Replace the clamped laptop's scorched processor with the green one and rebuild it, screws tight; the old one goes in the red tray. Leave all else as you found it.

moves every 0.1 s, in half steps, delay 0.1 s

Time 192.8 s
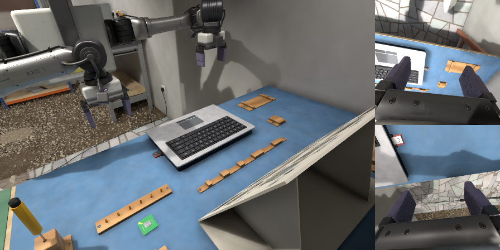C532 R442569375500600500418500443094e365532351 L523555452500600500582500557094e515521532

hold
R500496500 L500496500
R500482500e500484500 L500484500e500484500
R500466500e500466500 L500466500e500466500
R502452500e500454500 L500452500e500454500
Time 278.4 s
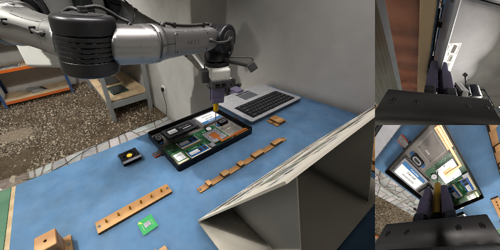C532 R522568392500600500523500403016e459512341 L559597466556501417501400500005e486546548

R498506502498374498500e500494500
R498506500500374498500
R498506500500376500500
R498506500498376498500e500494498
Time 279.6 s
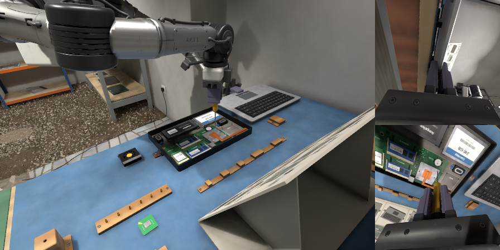C532 R520568393499600500522500598016e459509341 L559597466556500417500400500005e486546548

hold
hold
hold
R500500500
R500494500500506498500
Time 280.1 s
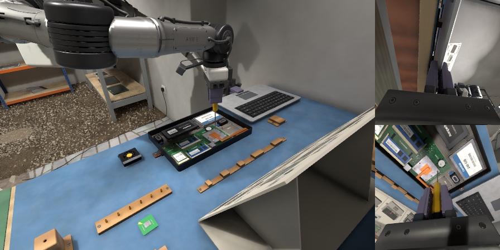C532 R520568392500600500489500599016e459508340 L559597466556501417501400500005e486546548

R500492500500548498500
R500494502500594500500e502494502
R500498504500618500500
R502500504500622500500
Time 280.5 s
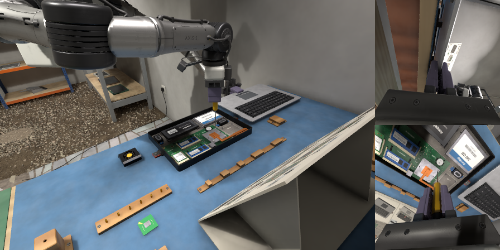C532 R520567392500600500523500597016e458508340 L559597466556501417501400500005e486546548

R502502504500622500500e502504504
R504500504502622500500
R506498502502624500500
R504500500500624500500e502504504
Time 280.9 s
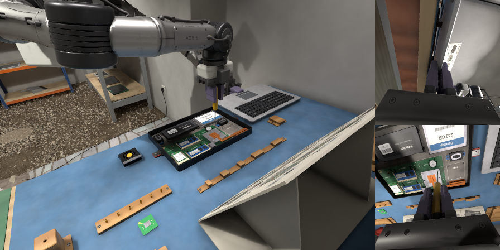C532 R520567393500600500590500544016e459509341 L559597466556501417501400500005e486546548

R502500500500622500500
R504500500500622500500e502498502
R504502498500624500500
R504498498500624500500
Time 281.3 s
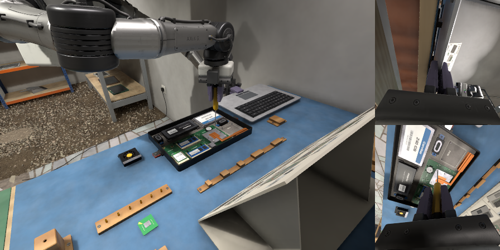C532 R521567393500600500590500457016e459509341 L559597466556501417501400500005e486546548

R502498496502622500500e498502498
R502500496502622500500
R500500496500622500500
R500502496500624500500e498506498
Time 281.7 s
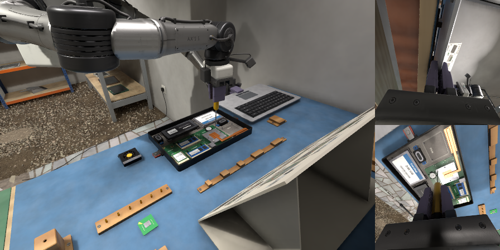C532 R522567393500600500523500403016e459510341 L559597466556501417501400499005e486546548

R500500496500624500500
R498500496502622500500
R498500498502622500500e498502496
R496500498500624500500
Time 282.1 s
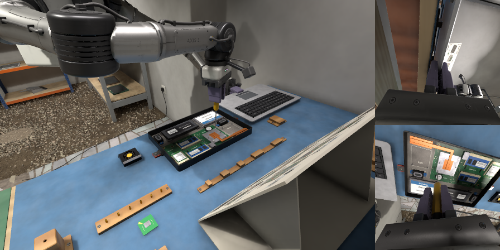C532 R522567392500600500438500421016e458512341 L559597466556501417501400500005e486546548

R496498500500624500500
R498500500500614500500
R498508498500572500500
R500512500500520500500
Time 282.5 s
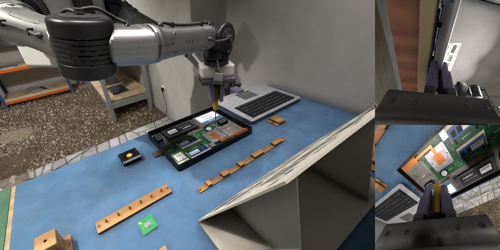C532 R521567392500600500400500497016e458513340 L559597466556501417501400500005e486546548

R502510500500456500500e502494502
R504506500500406500500
R504506502500380498500
R502506504498376498500
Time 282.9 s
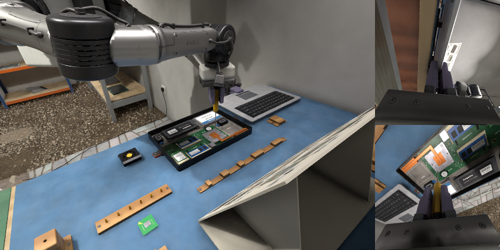C532 R521568391499600500406500466016e458513341 L559597466556501417501400500005e486546548

R502506504500374498500e502492502
R502506502500374498500
R500506502500374500500
R500506504498376498500
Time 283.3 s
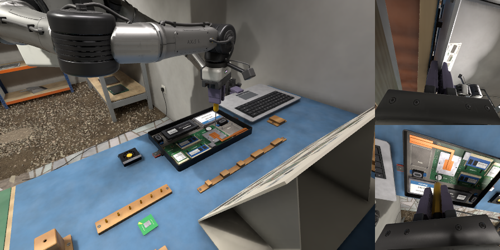C532 R522568392500600500458500409016e459511341 L559597466556501417501400500005e486546548

R500506504498376498500e502494502
R498506502500374500500
R498506502500374500500
R498506502500374498500e500496500
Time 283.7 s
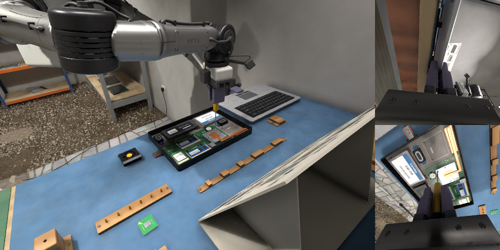C532 R522568393500600500544500410016e459510341 L559597466556501417501400500005e486546548

R498506502498376498500
R498506500498376498500
R498506500498374500500e500498500
R498506498500374498500
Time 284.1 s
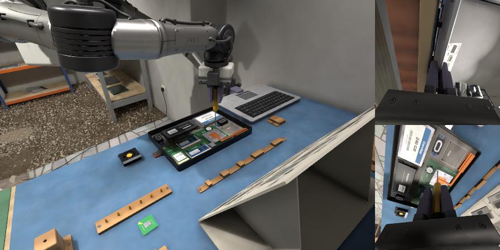C532 R521568393500600500598500478016e459510341 L559597466556501417501400500005e486546547

R498506498500376498500
R498506498500376498500e500496498
R498506498498374498500
R498506498498374498500
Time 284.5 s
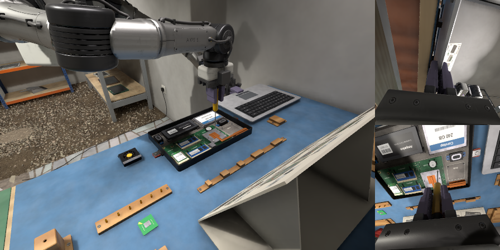C532 R520568393499600501578500562016e459509341 L559597466556501417501400500005e486546547

R500506496500374498500e498494496
R500506496500384498500
R500506498500424498500
hold
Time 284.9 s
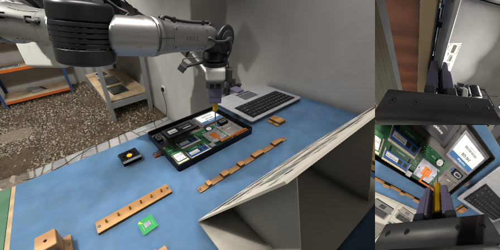C532 R520568392499600500502500600016e459508340 L559597466556500417500400500005e486547548

hold
hold
R500500500
R500494500500506498500
R500492502500548500500
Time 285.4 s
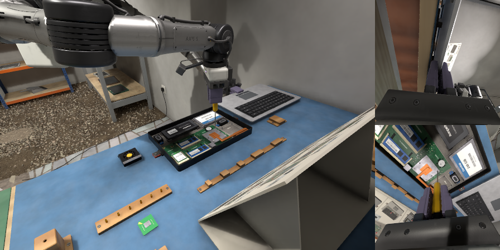C532 R520568392500600500489500599016e459508340 L559597466556501417501400500005e486547548

R500494502500594500500
R500500504500618500500e502500504
R502500504500622500500
R504500504500622500500e504500506
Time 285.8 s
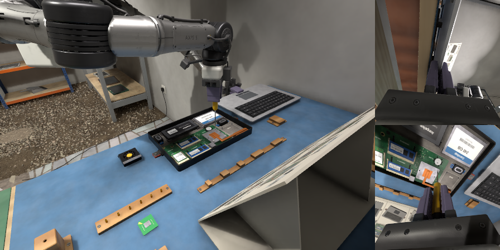C532 R520567393500600500544500590016e459508340 L559597466556501417501400500005e486546548

R504502502500622500500
R504498502500624500500e502502504
R504498500502624500500
R504500500502622500500e502500502
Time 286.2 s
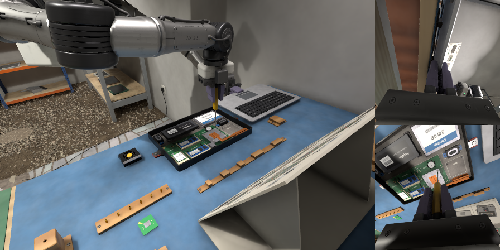C532 R521567393500600500598500522016e459508341 L559597466556501417501400500005e486546548

R502502498500622500500
R502500498500622500500
R502498498500624500500e500500500
R502500496500624500500
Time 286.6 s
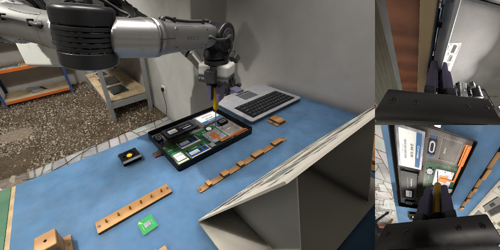C532 R521567393500600500571499430016e459509341 L559597466556501417501400500005e486546548

R502500498502622500500
R502500496502622500500e498504498
R500500496500622500500
R500500496500624500500
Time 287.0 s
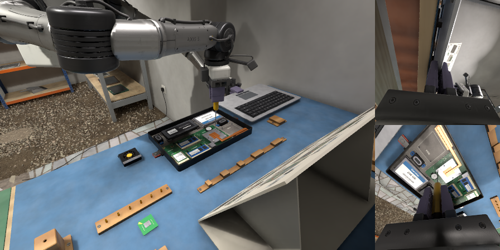C532 R522567392500600500501500400016e459510341 L559597466556501417501400500005e486546548

R498502498502624500500e498502496
R498500498502624500500
R498498498500622500500
R498498498500622500500
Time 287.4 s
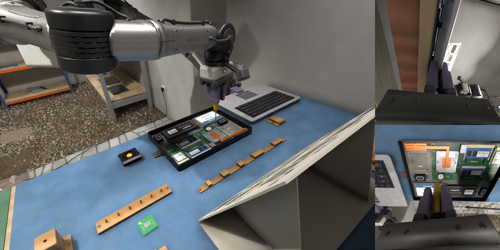C532 R521567392500600500422500437016e459510340 L559597466556500417500400500005e486547548

R498500498500614500500e498504498
R498506498500574500500
R498512500500520500500
R500512502500456500500
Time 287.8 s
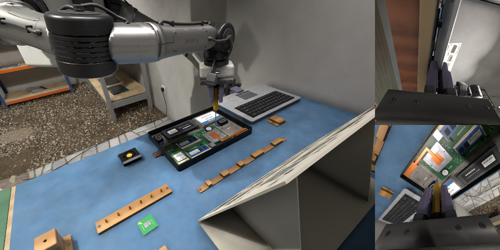C532 R521567391500600500400500507016e458512340 L559597466556501417501400500005e486546548

R502508502500406500500
R502508502500380500500e504494504
R502508502500374500500e504492504
R500508504500374500500e504494504
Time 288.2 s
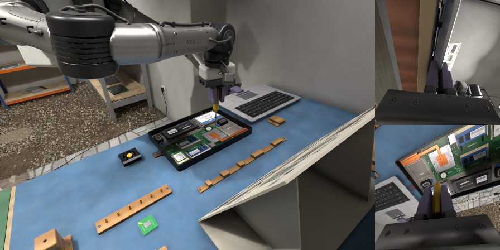C532 R521568392500600500411500455016e458511340 L559597466556501417501400500005e486546548

R500508504498376500500
R498508504498376500500
R498508502500374500500
R498508502500374500500e502494502
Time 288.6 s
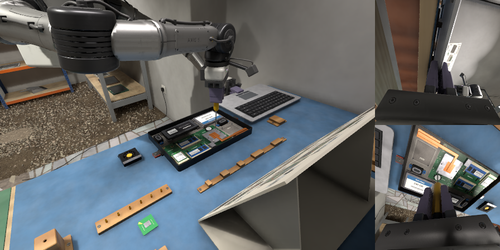C532 R522568392500600500479500402016e459510341 L559597466556501417501400500005e486546548

R498508502498374500500
R498508502498374500500
R498508500498376498500
R496508498498376498500e500498500
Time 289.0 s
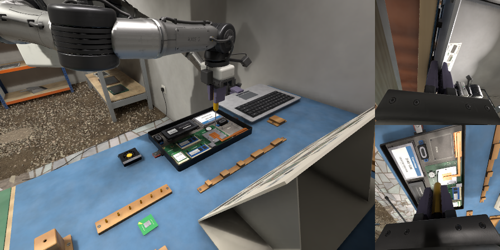C532 R522568393500600500563501423016e459509341 L559597466556501417501400500005e486546548

R496508498498376498500e500492498
R498508498498374498500e500496500
R498508498498374498500
R498508498498374498500
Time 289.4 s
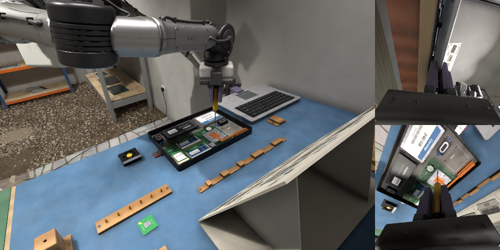C532 R521568393499600501600501501016e459508341 L559597466556500417500400500005e486546548

R498506498498374498500e500496498
R498506498500376498500
R498506496500376498500
R500506496500376498500e500496498
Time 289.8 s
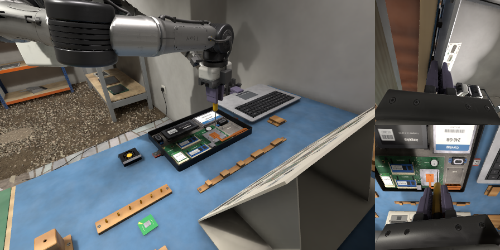C532 R520568393500600500562500579016e459508341 L559597466556500417500400500005e486546548

R500506496498384500500
R500506498498424498500
hold
hold
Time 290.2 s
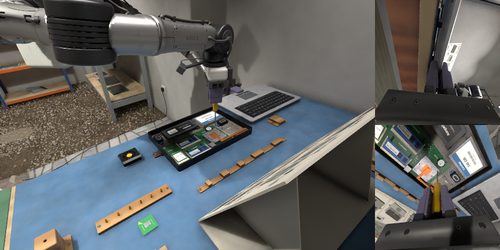C532 R520568392500600500491500600016e459507340 L559597466556501417501400500005e486547548

hold
R502500500
R500494500500506500500
R500492500500548500500
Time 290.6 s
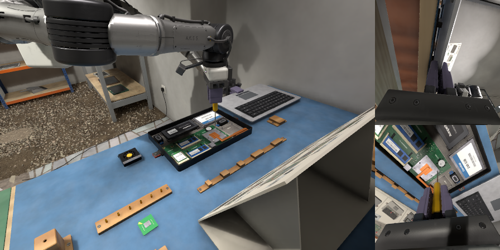C532 R520568392500600500489500599016e459507340 L559597466556501417501400500005e486547548

R500494502500594500500
R502498504500618500500e502498504
R502500504500622500500
R502500504500624500500
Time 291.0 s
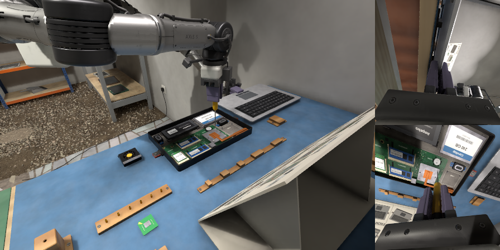C532 R520567393500600500553500585016e459507340 L559597466556501417501400499005e486546548

R502502502500624500500e502504504
R504500502500622500500
R504500500500622500500e502496502
R504500500502624500500
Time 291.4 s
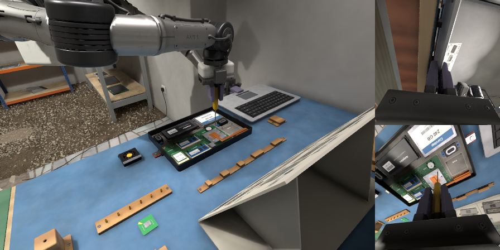C532 R521567393500600500599500511016e459508341 L559597466556501417501400500005e486546547

R504498500500622500500
R502498498500622500500
R502500498500622500500e500500500
R502500496502624500500
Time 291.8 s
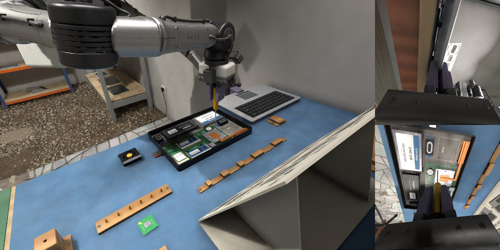C532 R521567393500600500571500430016e459509341 L559597466556501417501400500005e486547548

R504500496500624500500
R502500496500622500500e500502500
R500500498500622500500
R498500496500624500500
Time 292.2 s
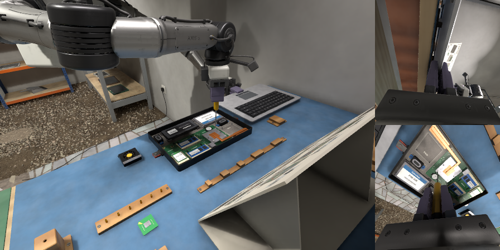C532 R522567392500600500479500402016e459509341 L559597466556501417501400500005e486546548

R498500498500624500500e496504496
R498500498502622500500
R498500498502622500500
R498502498500622500500e496504496
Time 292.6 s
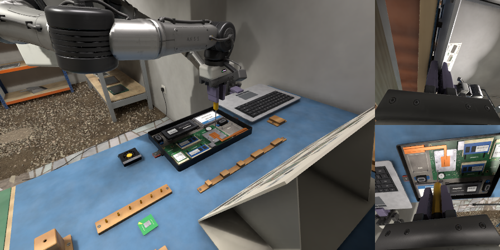C532 R521567392500600500410500456016e458511340 L559597466556501417501400500005e486546548

R498500500500614500500
R498506500500574500500
R500512500500520500500
R502510500500456500500
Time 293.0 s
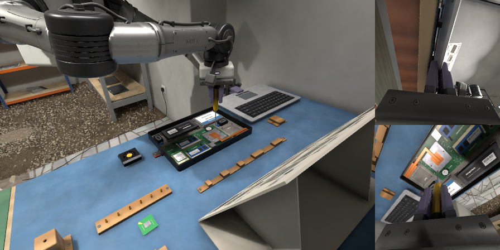C532 R521568392500600500400500508016e458511340 L559597466556501417501400500005e486546548

R504506500500406498500e502496502
R502506502500382498500
R502506502498376498500
R502506504498374498500e504494504
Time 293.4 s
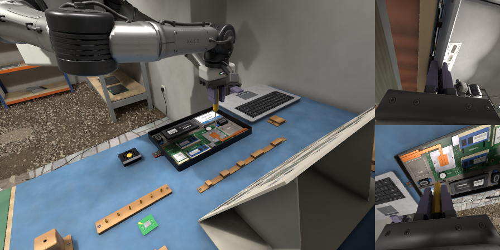C532 R521568392500600500416500446016e458511341 L559597466556501417501400500005e486546547

R502506504500374500500
R500506502500374500500
R500506502500374498500e500498500
R498506502500376498500
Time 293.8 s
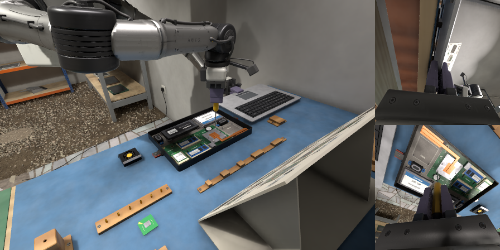C532 R522568392500600500490500400016e459510341 L559597466556501417501400500005e486546548

R500506502500376500500
R498506502498374500500e502496502
R498506502498374498500
R496506502500376498500
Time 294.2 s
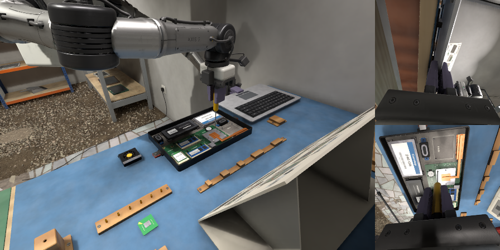C532 R521568393500600500572500430016e459509341 L559597466556501417501400500005e486546548

R498506500500376500500e500496500
R498506500500374500500
R498506500498374498500
R496506498498376498500e498494496
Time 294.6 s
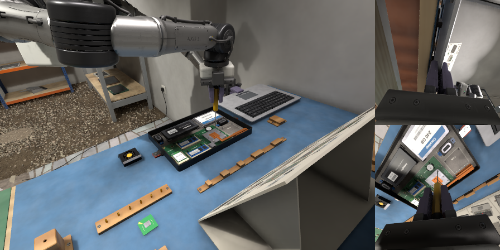C532 R521568393499600500599501512016e459508341 L559597466556501417501400500005e486546548

R498506498500376498500
R498506496500374500500
R498506498500374498500
R500506498500374498500e500498500
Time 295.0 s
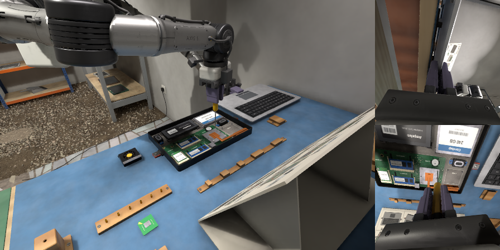C532 R520568393500600500553500585016e459508341 L559597466556501417501400500005e486547548

R500506498500382498500
R502506498500424500500
hold
R500506500500494498500
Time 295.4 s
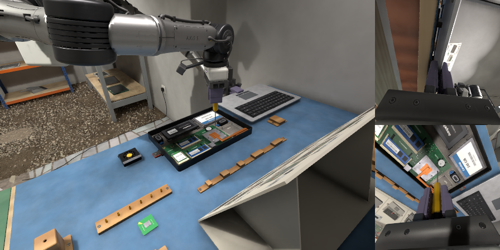C532 R520568392499600500489500599016e459507341 L559597466556501417501400500005e486546547

hold
hold
R500500500
R500494500500508500500
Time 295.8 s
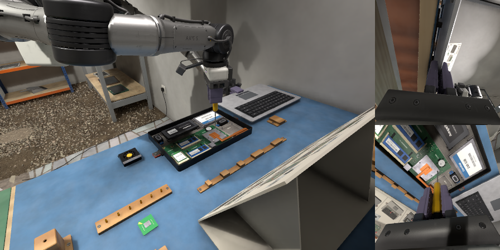C532 R520568392500600500489500599016e459507340 L559597466556501417501400500005e486546547

R500492502500550500500
R500494502500594500500e502496502
R500500502500616500500
R502500504500622500500e502494502
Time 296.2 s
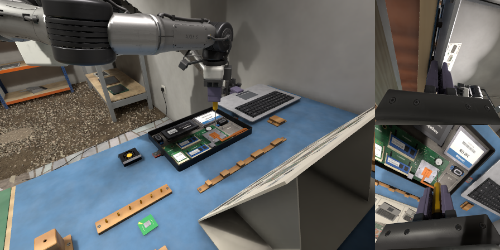C532 R520567392500600500533500594016e459507340 L559597466556501417501400500005e486546547

R502500504500624500500
R504498502500624500500
R504498502500622500500
R504500502500622500500e502500504
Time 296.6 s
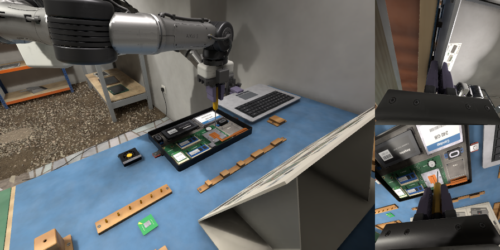C532 R521567393500600500594500533016e459507341 L559597466556501417501400499005e486547548

R504500500500622500500
R504500498502624500500
R502502498502624500500e500504500
R502500498500624500500
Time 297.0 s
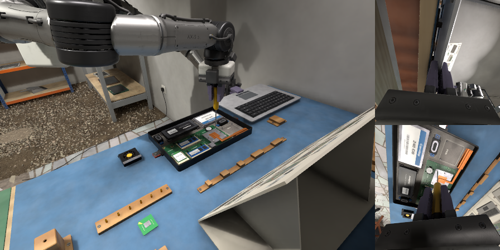C532 R521567393500600500585500447016e459508341 L559597466556501417501400500005e486546548

R502498498500622500500
R502500498500622500500e500504500
R502500496502622500500
R500500496502622500500e498498496
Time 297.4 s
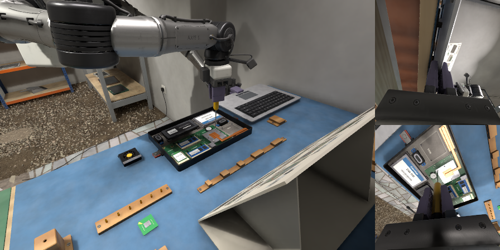C532 R522567393500600499512499401016e459508341 L559597466556501417501400500005e486546548

R498500496500624500500
R498498498500624500500
R498500498502622500500e496504496
R498500496500622500500
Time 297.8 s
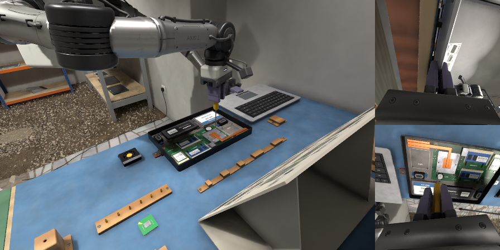C532 R521567392500600500430500429016e459509341 L559597466556501417501400500005e486547548

R498500498500624500500
R498504500500616500500e498506498
R498508500500572500500
R500510500500520500500
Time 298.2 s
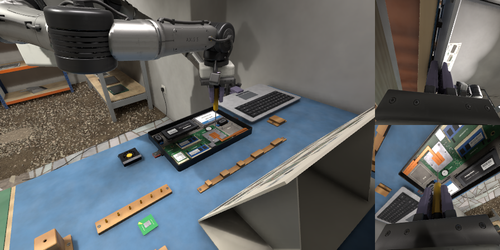C532 R521567392500600500400500504016e458510340 L559597466556501417501400500005e486546548

R502508500500456500500
R502506500500406500500e502498502
R502506502500380498500
R502506502500374498500
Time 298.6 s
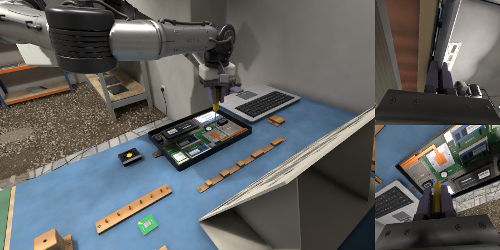C532 R521568392500600500406500466016e459510341 L559597466556501417501400500005e486546548

R502506504500374498500e504494504
R502506504498376500500
R500506504498376500500
R500506502500374500500
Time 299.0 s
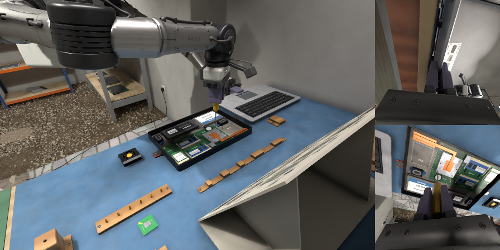C532 R522568392500600500468499405016e459509341 L559597466556501417501400500005e486547548

R498506502500374500500e500494500
R498506502500376500500
R498506502500376500500
R498506502500382500500
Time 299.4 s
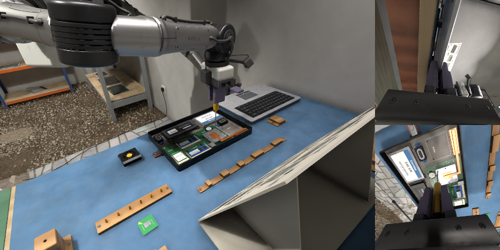C532 R522568393500600500554500416016e459508341 L559597466556501417501400500005e486546548

R498506500500424498500
R498506500500470498500e500498500
hold
hold
